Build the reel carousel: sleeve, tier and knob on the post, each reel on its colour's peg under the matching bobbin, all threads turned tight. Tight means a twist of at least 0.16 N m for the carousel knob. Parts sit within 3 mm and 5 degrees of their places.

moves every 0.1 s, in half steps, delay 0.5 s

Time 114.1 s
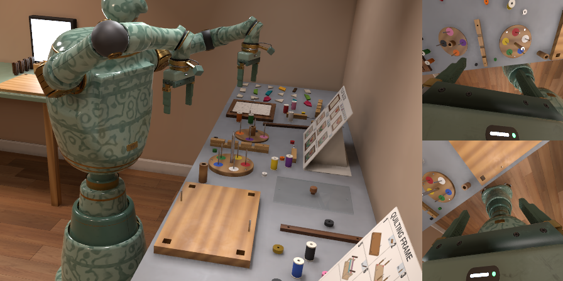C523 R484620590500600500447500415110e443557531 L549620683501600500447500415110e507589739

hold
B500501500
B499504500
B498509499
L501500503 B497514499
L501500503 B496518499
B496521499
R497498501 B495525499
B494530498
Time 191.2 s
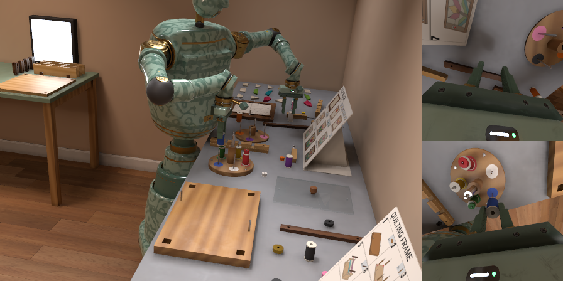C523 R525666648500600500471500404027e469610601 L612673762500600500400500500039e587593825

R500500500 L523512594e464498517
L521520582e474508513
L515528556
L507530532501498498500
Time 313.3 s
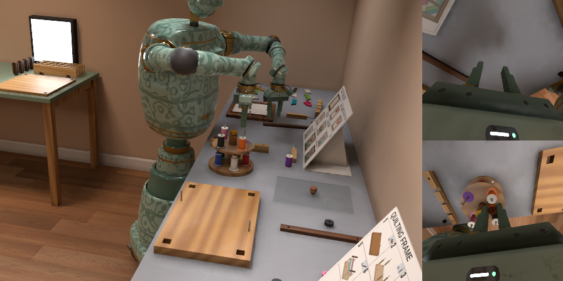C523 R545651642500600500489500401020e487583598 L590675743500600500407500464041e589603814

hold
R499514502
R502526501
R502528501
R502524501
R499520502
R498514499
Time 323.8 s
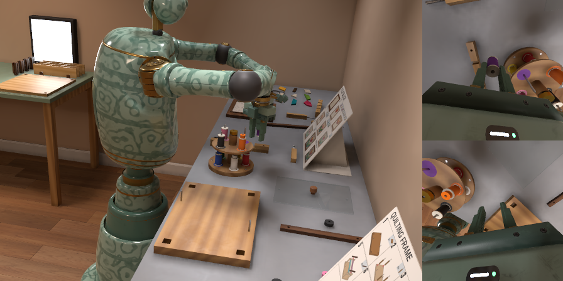C523 R555653615500600500571500430034e537586546 L565666678500600499450500413026e521603736

B496472532
B497477527
B498482521
B498487514
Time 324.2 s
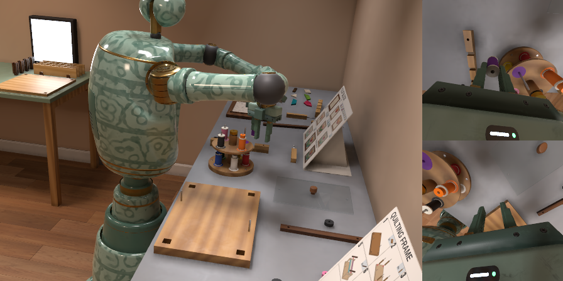C523 R559653613500600500581500441034e552586542 L560666677500600500464500407026e508603728

B499493508
hold
hold
hold
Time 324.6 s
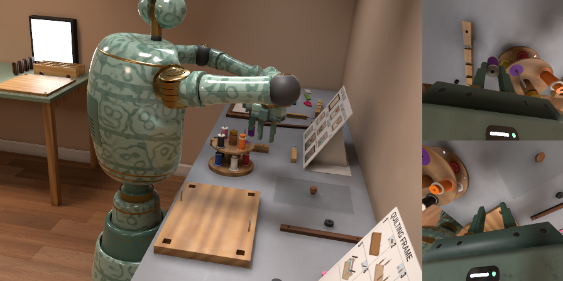C523 R562653613500600500586500448034e560586541 L557666676500600500472500404026e501603723

hold
R497502473 L498472499
R496508446500502500500 L498442499
R493510422500504500500 L495420487
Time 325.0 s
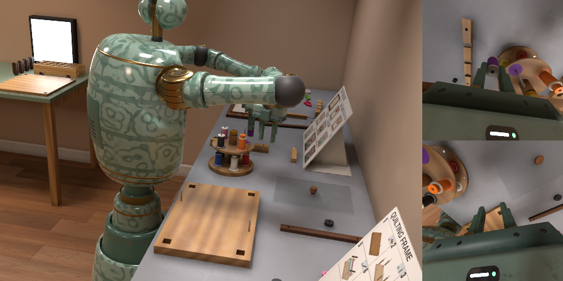C523 R563653613500600500586500450034e562586541 L557666676500600499473500404026e500603721

R492512407500504500500 L488414472
R492514399500504500500 L477430450
R489516397499504502500 L469454432
R490516396499504502500 L473476437501502503500
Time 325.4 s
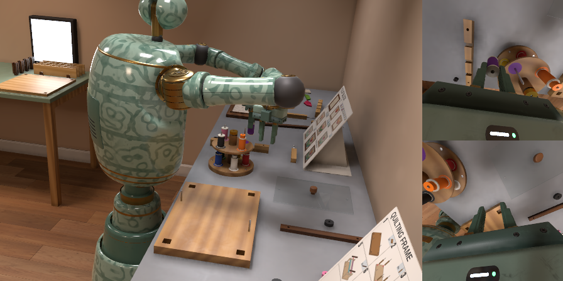C523 R562654607500600500586500449034e560587535 L557660676501600499473500404026e500599722

R491514397500504500500 L479490454
R493514398498504499500 L488500475
R491514397497506501500 L496502492
R491514397
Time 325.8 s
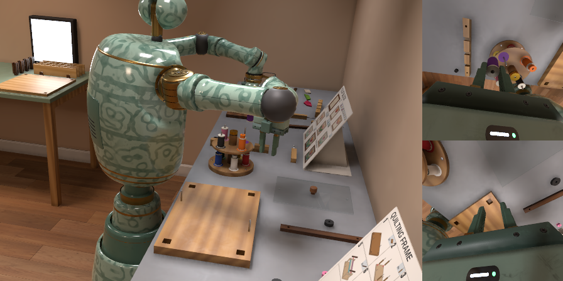C523 R561657586500600500585500447034e549592515 L552645666501600500473500404026e502588719

R491514397499504502500
R491516397500504500500 L500500500
R491516397498504499500e408518468
R491514397497504501500e413522478 Le500500500
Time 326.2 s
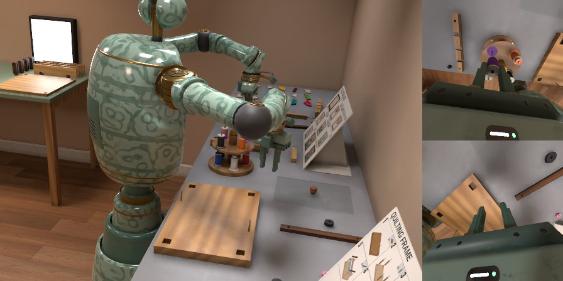C523 R559660563500600500583500444034e529597497 L549644660500600500472500404026e503586716

R493514398499506502500e420520486
R493514398e429514490
R491516397498504499500e436514494
R493514398498506499500e445516498
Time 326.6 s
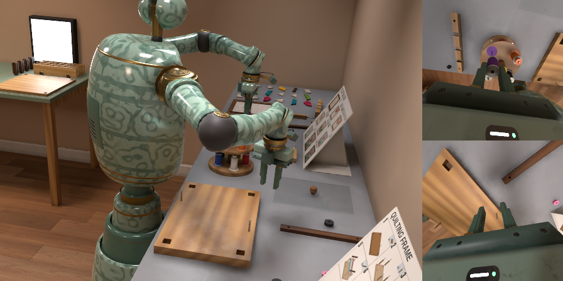C523 R557664540500600501581500441034e508601488 L549645660500600500472500404026e504586716

R493514398e456516501
R493514398500504500500e466514500
R493514398500504500500e472518505
R493518398497504501500e482520505
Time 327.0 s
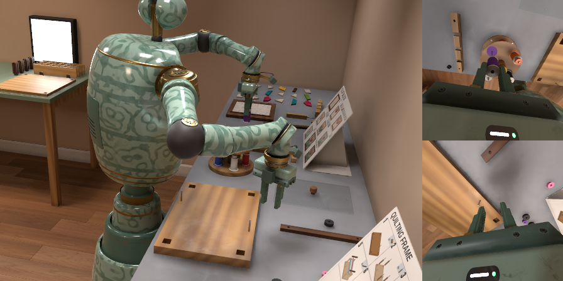C523 R556667518500600501579500439034e491605485 L549645660500600500472500404026e503586716

R492522399497506501500e491514503
R493528408e498516503
R494534421498504499500e505520503
R499536446e508516503
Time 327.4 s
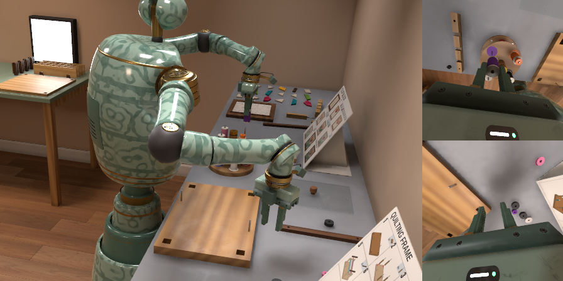C523 R555671495500600501577501436034e482608486 L549645660500600500472500404026e504586716

R501534471498502499500e508516503
R501520488
R501506496
R500502500
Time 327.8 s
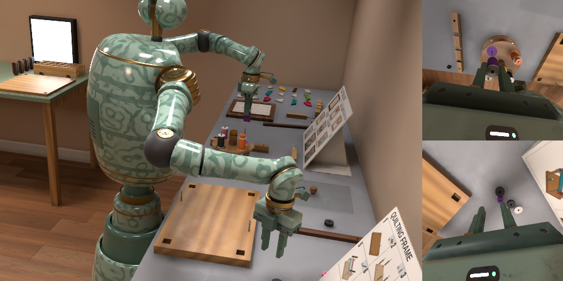C523 R553677475499600501575501434034e482612487 L549645660500600500472500404026e503586716

hold
hold
hold
hold
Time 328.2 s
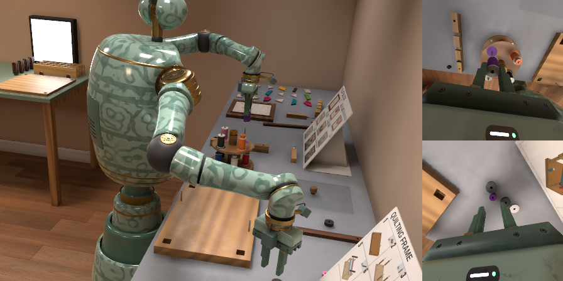C523 R553682471500600500574500433034e483614487 L549645660500600500472500404026e504586716

R500510500500486500500 L496512502
R502522501500474500500 L495524504
R502526501500470500500 L498524503
R502526501500470500500 L499518502
R502526501500472500500e503522507 L499514502
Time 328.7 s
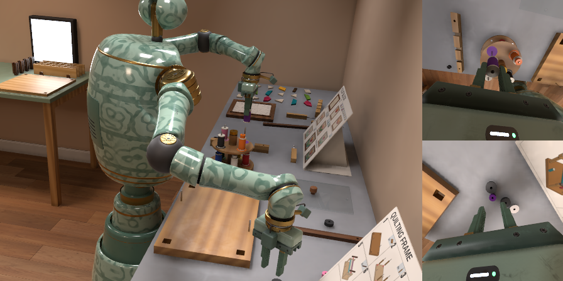C523 R553682471500600500574500433034e483615487 L549645660500600500472500404026e504586716

R502526501501478498500e503522507 L497514501
R500534500501488498500 L498518499
R500538500500496500500 L500526500
R500532500 L500536500
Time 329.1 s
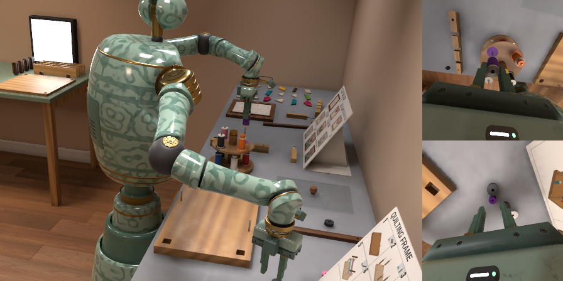C523 R553688471499600500587500450034e484617487 L549649660500600500472500404026e504589717

R499522502500500500481 L499544502
R499510502 L497544501
R500502500 L498540499
L498532499
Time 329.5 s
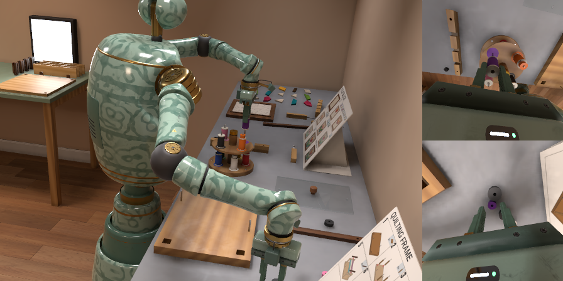C523 R554695471500600500592500460034e486621489 L549654660499600500472500404026e504592717

L500522500
hold
L500502500
hold
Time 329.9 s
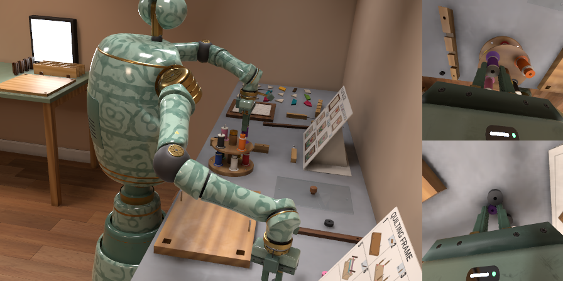C523 R554698471500600500592501460019e487622489 L549664660499600500472500404026e504599716

hold
L498500499501500498515
hold
L499500502500500500500
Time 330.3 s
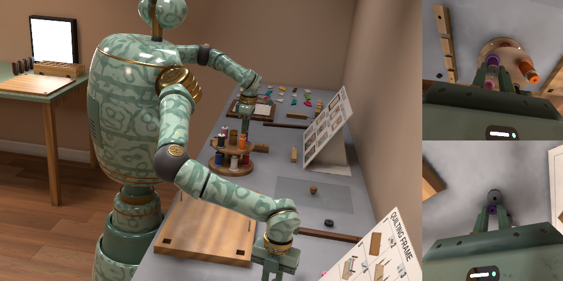C523 R554698471500600500592500460019e487622489 L549666660500600500472500404026e504601716

L499500502
R500496500 L500494500
R498474499 L500470500
R500444500e486484495 L497446505
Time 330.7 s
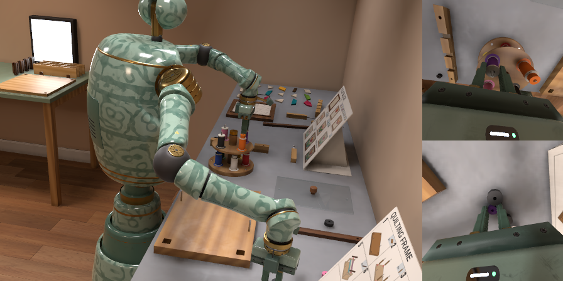C523 R554698471500600500592500460019e487622489 L549667660500600500472500404041e504600716

R498420506e483474493 L486442531500498500497
R500408517500500500500e484466491 L475452561500498500495
R504412544e487464491 L466482584500498500500e446496564
R505426569e496466492 L461514595499496502500
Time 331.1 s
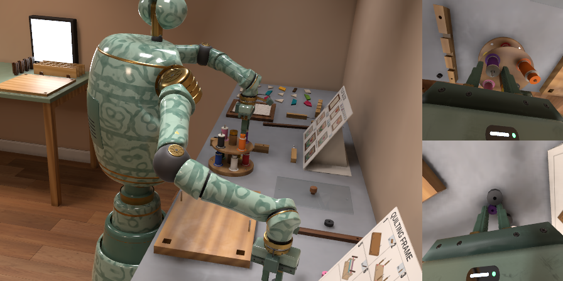C523 R554696471500600500592500460019e486620489 L549664660500600500472500404041e504599717

R506448589e499474494 L460536596
R508466601e511478495 L461542595502496501500
R508476605500498500500e518478495 L461542592
R508484608e529478496 L461544592500498500497
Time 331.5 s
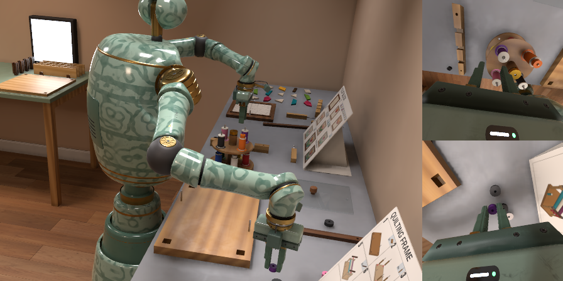C523 R554678476501600500592499460019e482614487 L544655672501600500474500404036e496593727

R510486609e538484497 L462546593500496500500
R510486609e549486500 L463546591
R509488606e559482502 L465546585502498501500
R508488608e567482505 L466546577502496501500
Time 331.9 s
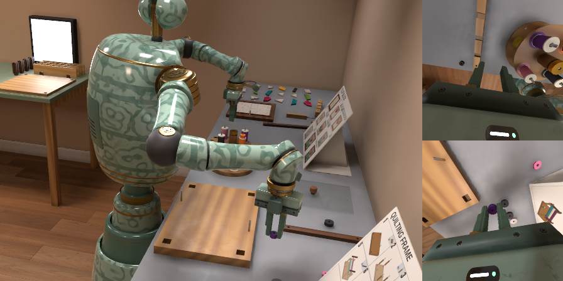C523 R556669497500600499592499461019e484609486 L536663693500600500476500403036e480600740

R505488608e574484510 L476540556
R504486607e582480515 L485532536
R504486607e587480522 L493520517500500500500
R501488608 L498510503
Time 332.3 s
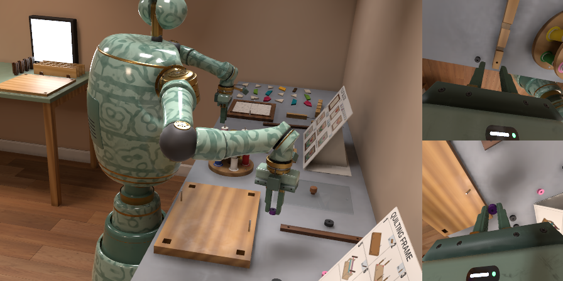C523 R558666520500600499592499461019e494605485 L528674713500600500478500402033e465605747

R500486609
R498486608
R498486608501498498500
R498486608e597470574
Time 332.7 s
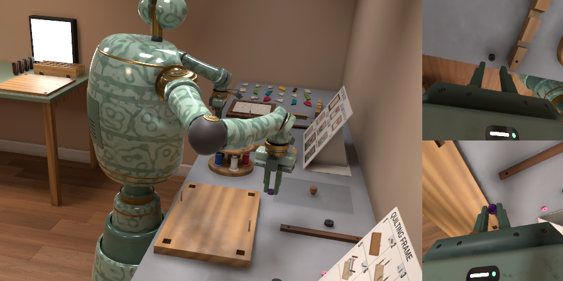C523 R559664544500600499592500461019e512600489 L524681722500600500479500402033e459609748

R495486609e589468579
R495486606e581474590
R494488608
R494486608
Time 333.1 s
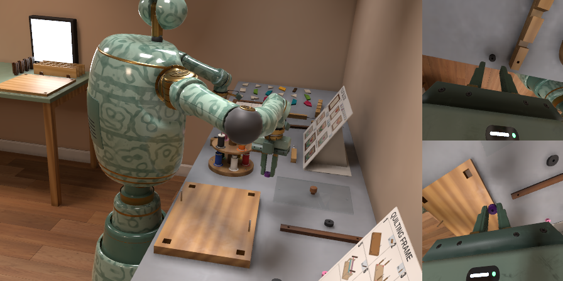C523 R558661568500600499592500462019e534597500 L524682722500600500480500402033e459609748

R491484608503498499500
R491484608
R491486608
R491486608
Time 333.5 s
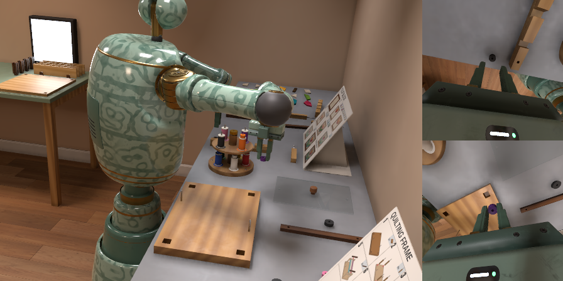C523 R557658591500600499592500462019e553590520 L524682722500600500480500402033e459609748

R489486607
R488484609
R488484609
R488486606
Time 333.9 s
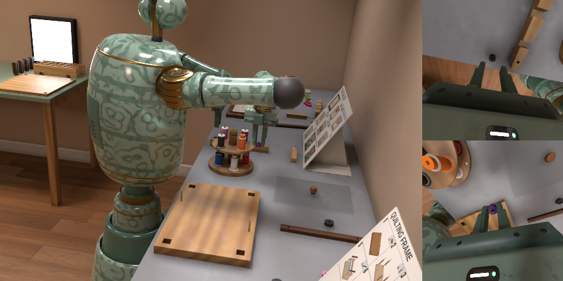C523 R555655615500600499593500463019e563586544 L524681722500600500480500402033e459609748

R488486601
R490486595503498499500
R492488575
R495492553
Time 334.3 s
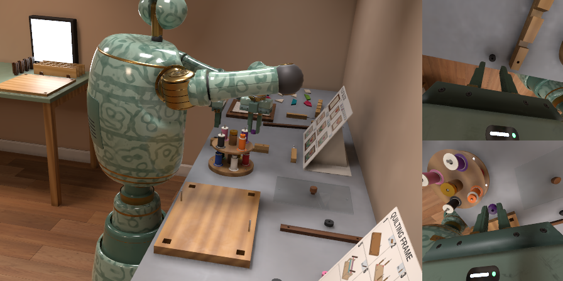C523 R552653638500600499593500463019e564583568 L525681722500600500480500402033e459609748

R498500528
R500506507
hold
R501500498
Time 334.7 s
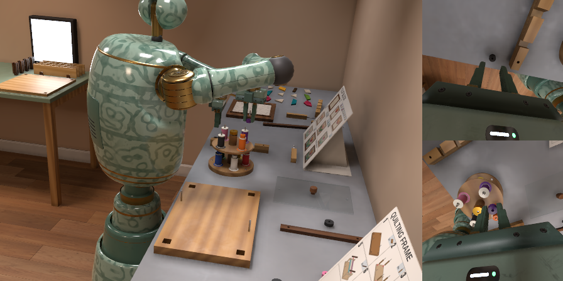C523 R549650658500600499593500464019e561583587 L524682722500600500480500402033e459609748

R500500500
hold
hold
hold
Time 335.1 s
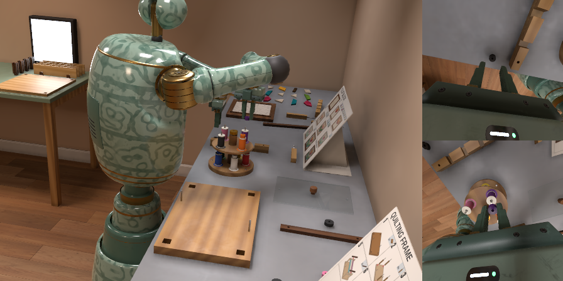C523 R549651662500600500593500463019e560584591 L525682722500600500480500402033e459609748

hold
R496512499 L497522501
R493524500 L494548501
R494528501 L494560501
R496524499 L497560501
R498518499 L498548499
R498514499 L498532499501500498481
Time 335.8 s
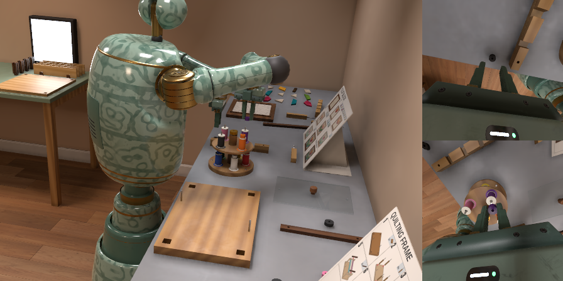C523 R549651662500600500593500463019e560584591 L525682722500600500480500402033e459610748

R498512499 L500516500
R498514499
R500516500
R502516501
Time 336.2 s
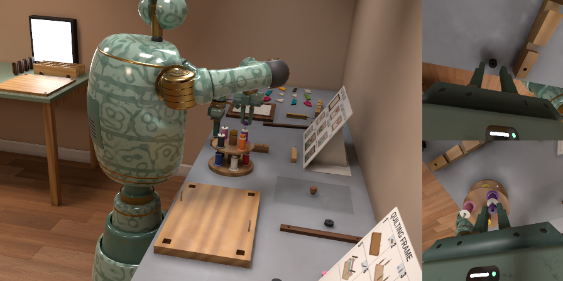C523 R548657662500600500593500464019e560588591 L524695722499600500480500402033e460616746

R500510500
hold
hold
R500500500500500500514
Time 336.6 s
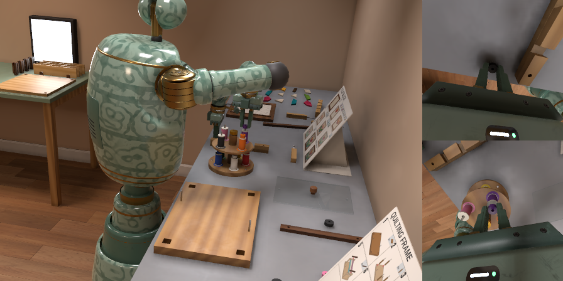C523 R548660662500600500593500464019e560590592 L524698722500600500480500402019e460617746

hold
hold
hold
R501496498 L498500499
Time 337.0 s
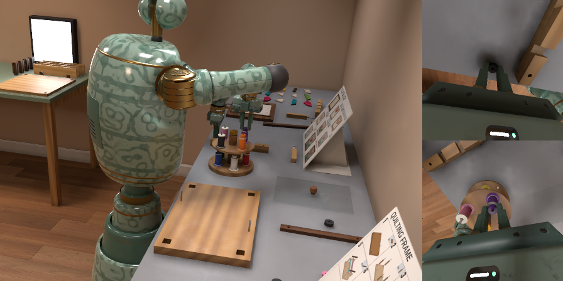C523 R548662662500600500593500463019e560591592 L524698722500600500480500402019e460617746

R502474494 L498478499
R504452483500502500500 L498448499
R510456454498516499500 L499420494
R515472425496528499500 L497406486499502502500
R523488411496534499500 L493408464
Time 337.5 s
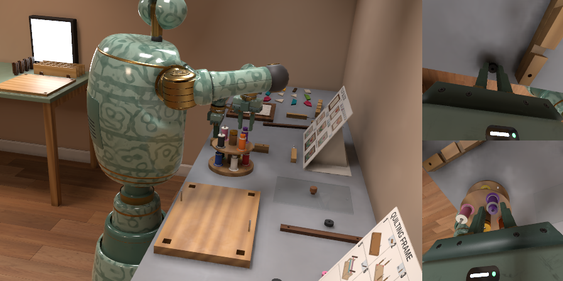C523 R548662662500600500593500463033e560590592 L524698722500600500480500402019e460617746

R525500408497536498500 L487418442499502502500
R523508407497538498500 L480434423500504500500
R522512406494538498500 L479448410
R523512407494538498500 L482460403499504502500
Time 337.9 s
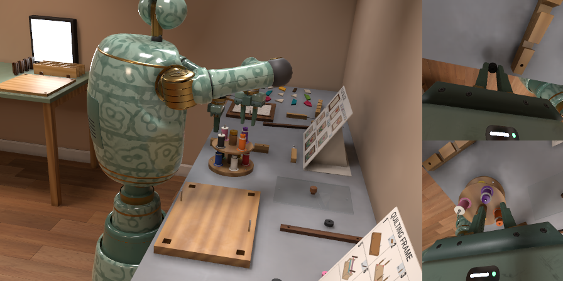C523 R550654653500600499588499453033e562583583 L523682721501600500479500402019e458609748

R523512407495536497500 L486468398
R523512407495536497500 L491470397499502502500
R523512407495538497500 L499468397500502500500
R522512408495538497500 L506470397500504500500
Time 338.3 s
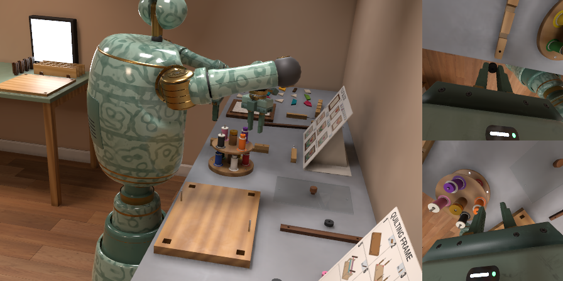C523 R556655632502600496572496431033e564580565 L520667706501600500477501403019e461603748

R522512408496536495500 L510470398
R523512407496536495500 L515470398499502502500
R523512407496536495500 L518470400499504502500
R522512408495536494500 L520472404
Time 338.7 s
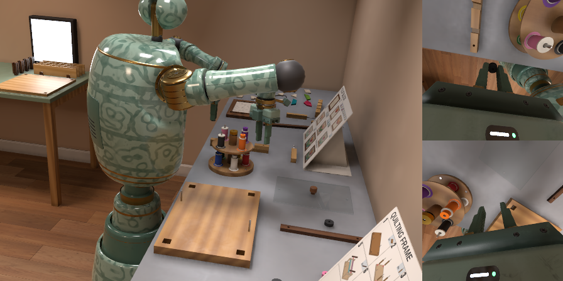C523 R561657612502600493550493413033e562579547 L518660683501600500475500403019e476598742

R521512410495536494500e465532424 L520474412498502499500
R522512408496536495500e456538423 L516478431
R522512408497536493500e453532431 L511484452
R522510408496536492500e450536439 L505496475
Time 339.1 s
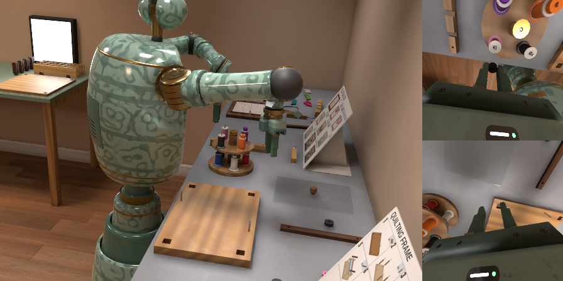C523 R567660592504599490524490403033e556581529 L521654661499600501473501404019e495591728

R522512408496536492500 L502506494
R524512409496536492500
R524510409496536492500 L499502502
R522510408496536492500
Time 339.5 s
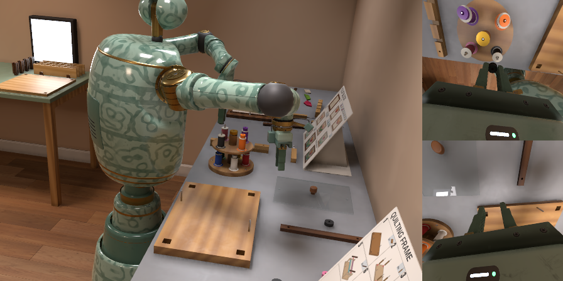C523 R572663572505599487496487401033e547588513 L524649645499600500472500404019e505586714

R522512408496536492500
R524512409497536491500
R524510409497536491500
R521510410497534491500
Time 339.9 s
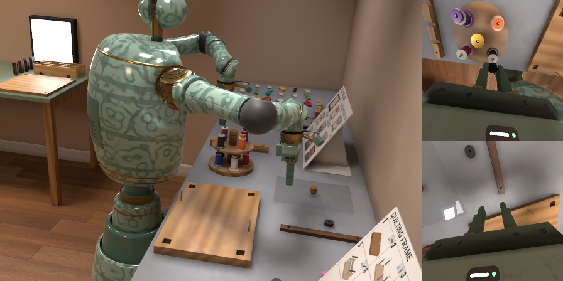C523 R577665551506598483468486406033e535594501 L525650644500600500472500404019e505587714

R521512410498534489500
R522512408498536489500
R524510409498536489500
R523514411498534489500
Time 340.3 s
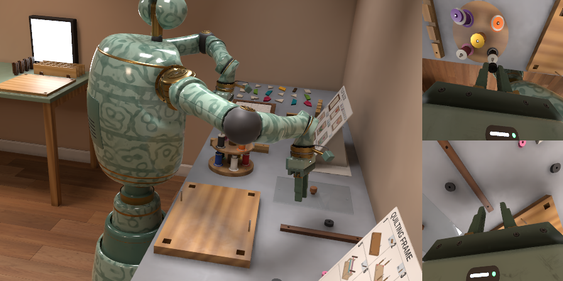C523 R582668531507598480442487419033e526598495 L525650644500600500472500404019e505587714

R523518411498534489500
R523522414498534489500
R521530424498532489500
R515534447497524491500
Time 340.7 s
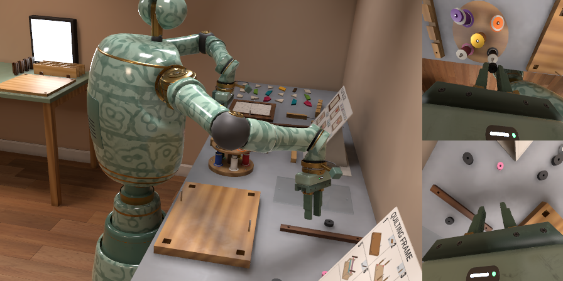C523 R587671511508597477422492438033e520600492 L525650644500600500472500404019e505587714

R509532470497516493500
R505520489
R501508498
R499502502
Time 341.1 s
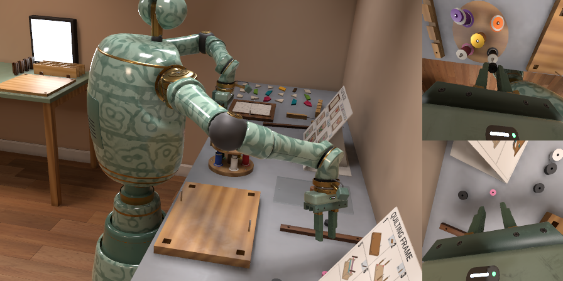C523 R592677492509596474408498461033e520600492 L525650644500600500472500404019e505587714

hold
hold
hold
hold
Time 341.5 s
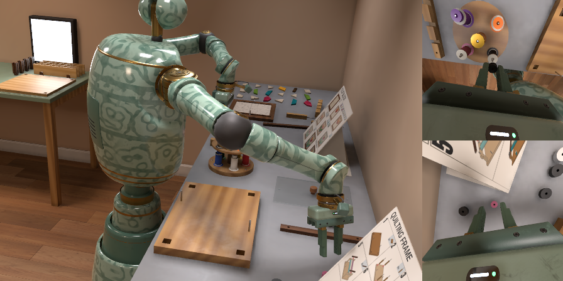C523 R594682488509596472405500468033e522600493 L525650644500600500472500404019e505587714

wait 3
R499522502 L500516500
R497546501 L500530500
R500558500 L500528500
R500556500 L499522502
R497544501 L497518501
R497530501500500500481 L499516502
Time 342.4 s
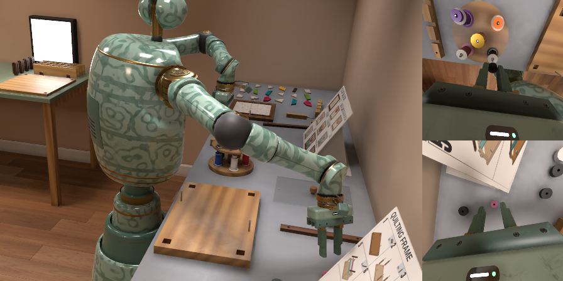C523 R594682488510596472405500467033e523600493 L525651644500600500472500404019e505588714

R500514500 L498518499
R500504500 L500518500
L499512502
hold
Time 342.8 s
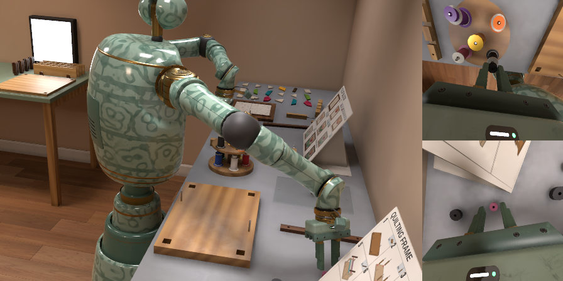C523 R593695488509596472405499467033e529601497 L525657644500600500472500404019e506592714

hold
hold
hold
hold
